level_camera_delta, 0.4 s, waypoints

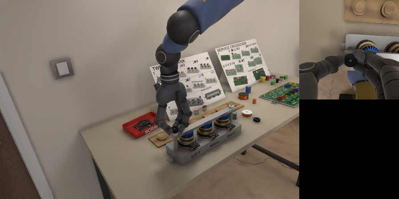R 44 386 606, 0 100 0, 86 0 52, 16, tips 0 -20 175, 15 18 176, -15 19 177. Base. Camera 1382, -4 40 92, 99 11 0

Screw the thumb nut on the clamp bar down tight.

R502499500500595499485t500534481i500475489m500472487 B500500500
